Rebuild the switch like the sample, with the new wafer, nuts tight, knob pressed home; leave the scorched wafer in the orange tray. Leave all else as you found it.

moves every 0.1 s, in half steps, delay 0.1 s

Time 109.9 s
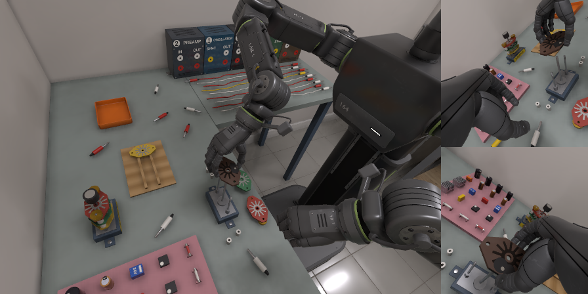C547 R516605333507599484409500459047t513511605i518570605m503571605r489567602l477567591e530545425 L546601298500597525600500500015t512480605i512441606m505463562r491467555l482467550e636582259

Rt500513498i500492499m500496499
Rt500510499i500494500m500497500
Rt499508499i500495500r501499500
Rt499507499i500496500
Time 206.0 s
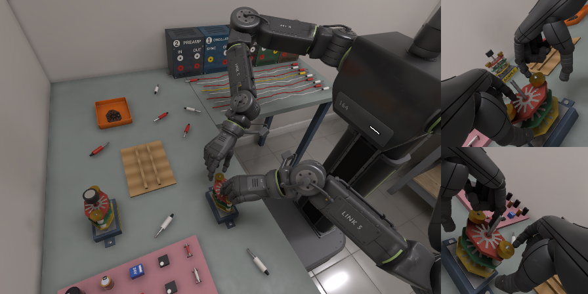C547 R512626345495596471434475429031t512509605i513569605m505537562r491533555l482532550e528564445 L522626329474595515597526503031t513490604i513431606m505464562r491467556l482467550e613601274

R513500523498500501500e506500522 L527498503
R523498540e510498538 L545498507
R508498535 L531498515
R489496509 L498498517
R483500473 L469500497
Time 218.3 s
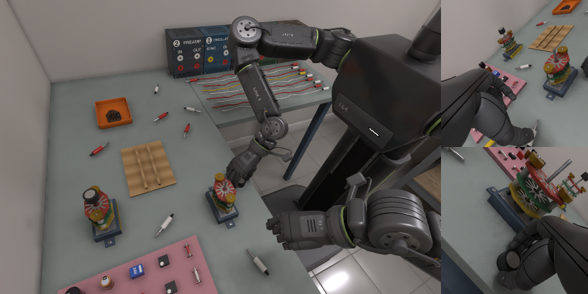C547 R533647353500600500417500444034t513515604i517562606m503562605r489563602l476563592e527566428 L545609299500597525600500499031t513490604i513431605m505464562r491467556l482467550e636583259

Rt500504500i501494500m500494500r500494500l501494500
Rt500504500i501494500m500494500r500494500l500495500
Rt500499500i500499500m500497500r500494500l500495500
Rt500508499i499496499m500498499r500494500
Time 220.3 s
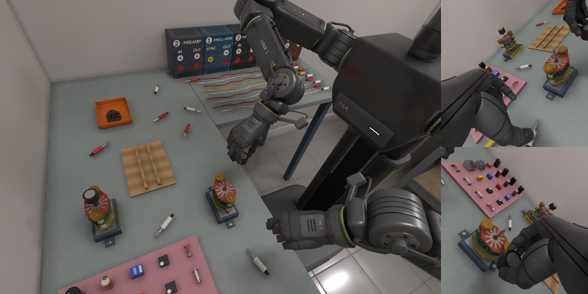C547 R526609345500600500417500444023t513520604i517555606m503556606r489548602l477550592e531542429 L545609299500597525600500499031t513490604i513431605m505464562r491467556l482467550e637582259

R455508445t501520494i499488496m501492497
R472518467499500503500t501521494
R486520483m500492497
R494514494t501517495i500490497m500493497
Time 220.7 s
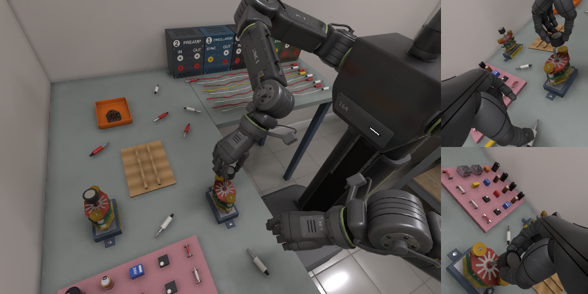C547 R517610333500600501417500444022t513520604i517555606m504556606r489548602l477550592e531545419 L545609299500597525600500499031t513490604i513431605m505464562r491467556l482467550e637582259

Rt501514496i500491497
hold
Rm500494498
Rt501515496i499492498
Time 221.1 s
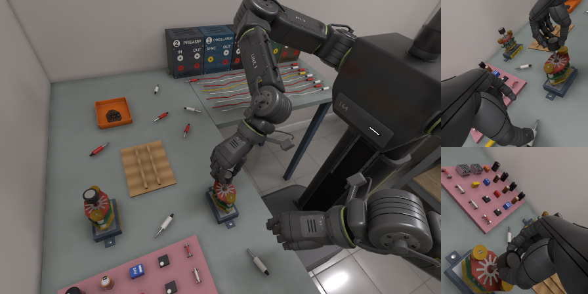C547 R517612332499600501417500444023t513520604i518554605m503556605r489548602l477550592e530546419 L545609299500597525600500499031t513490604i513431605m505464562r491467556l482467550e637582259

R502500503
R501506502499500503500
R500512500497500504500
R500518500
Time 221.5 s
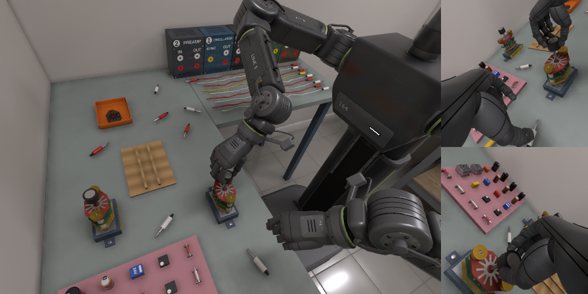C547 R517612332499600501417499444023t513520604i517555606m503556606r489548602l477550592e530546419 L545609299500597525600500499031t513490604i513431605m505464562r491467556l482467550e637582259

R501520502
R502516503
hold
hold
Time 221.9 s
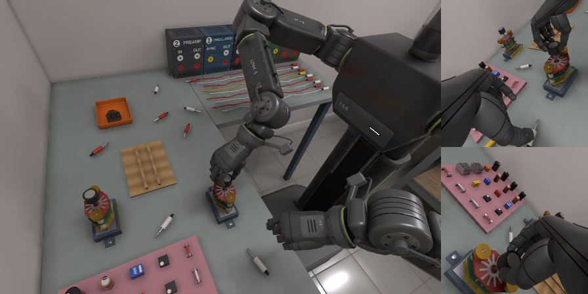C547 R517615332498600500417498444023t513520604i517555606m503556606r489548602l477550592e530548418 L545609299500597525600500499031t513490604i513431605m505464562r491467556l482467550e637582259

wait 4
R500500504
hold
hold
Rt502525492i500486495m501491496
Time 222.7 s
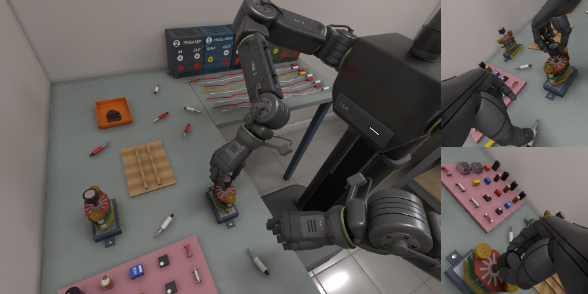C547 R517616332497600500417498444023t513520604i517555606m503556606r489548602l477550592e530548418 L545609299500597525600500499031t513490604i513431605m505464562r491467556l482467550e637582259

Rt504537483i499479491m501487494
R500504504t506543476i499475488m501485493
R500510504t505540479i500476489m501486494
R500514504t504543475i501473487m502484493
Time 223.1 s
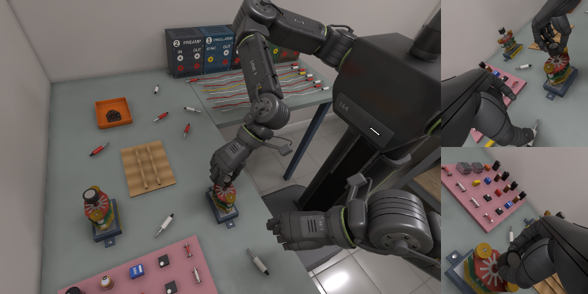C547 R517616332498600500417498444021t514522604i516555605m502556605r489548602l477550592e530548418 L545609299500597525600500499031t513490604i513431605m505464562r491467556l482467550e637582259

R499518503t505546470i500470485m502482492
R499522503t504547468i501468483 L499500503
R499522503t503545469i500469484m501481491
R500524504
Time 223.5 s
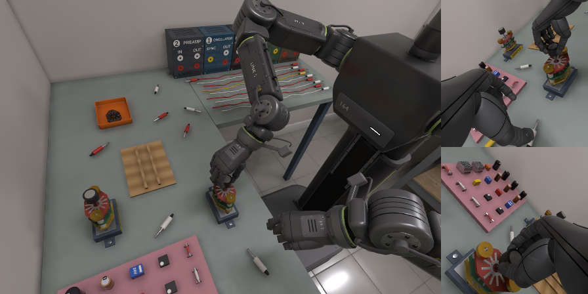C547 R517617332497600499417497444018t517524603i518554605m503556605r489548602l477550592e530549418 L546609299500597525600500499031t513490604i513431605m505464562r491467556l482467550e636582259

R499528503502500499500e499510494
Rt504546468i499470485m501483493e499510494
R498526505
hold
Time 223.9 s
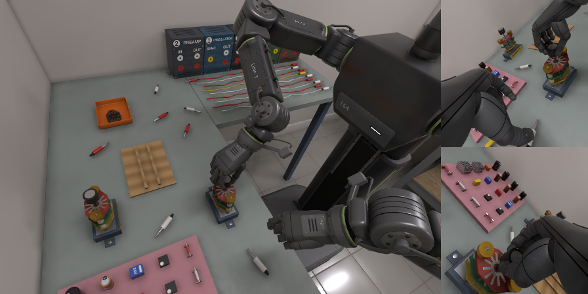C547 R517618332496600499418496444017t518525603i517554605m502555604r489548602l477550592e530550417 L546609299500597525600500499031t513490604i513431605m505464562r491467556l482467550e636582259

hold
Rt497528478i498476487
Rt496516488i499474487m502483494r501492496l500495500
R505506513t496515489
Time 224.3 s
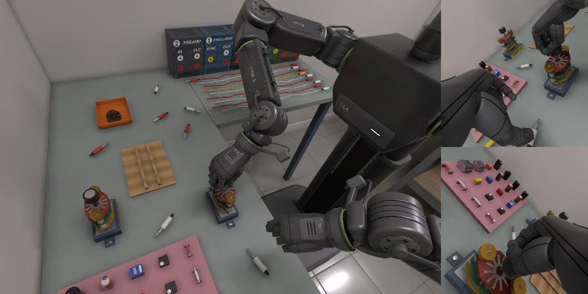C547 R516619331496600499418497443000t525552591i517547602m502551603r489548602l477550592e530550417 L545609298500597525600500499031t513490604i513431605m505464562r491467556l482467550e636582259

R505500513i499474486
R506498515t496518485i499472484m505483493r501496499l500497500
R506498515l500497500
Rt496518484m505483492
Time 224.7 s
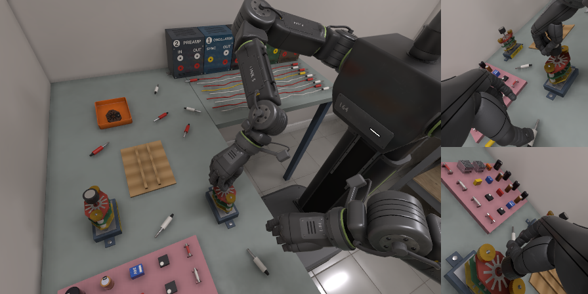C547 R516619331497600500418497443000t525552592i517546604m500549604r490543600l477545592e530550417 L545609298500597525600500499031t513490604i513431605m505464562r491467556l482467550e636582259

Ri498471483r500496498
hold
Rl500499500
Rt496517486i498472484r501498499
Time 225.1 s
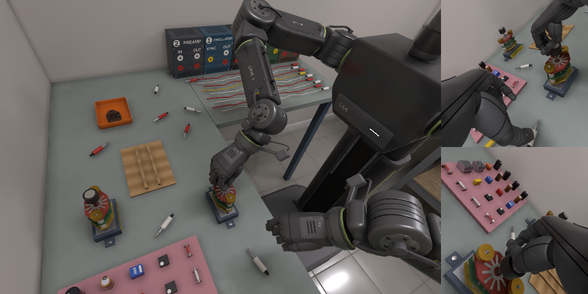C547 R516619331497600500418497443000t526553592i517546604m500548605r490541600l477543592e530550417 L545609298500597525600500499031t513490604i513431605m505464562r491467556l482467550e637582259

R502500508t494506496i499482491m504490495r500505501l499506502
R499498503t491478510i500504499m502505499r499514503l498519502
R498496501t488459512i500520501m502518501r498523503l500525500
R497494504t488456511i501523501m501519500r500519502
